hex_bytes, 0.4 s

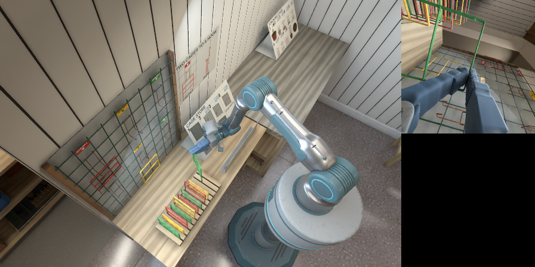R -18 1177 574, -83 9 -56, -8 -100 -3, 2. Base. Camera 1467, 2 87 50, 100 -2 0

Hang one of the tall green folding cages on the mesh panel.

6327D377B7D946D84DFFF800800800
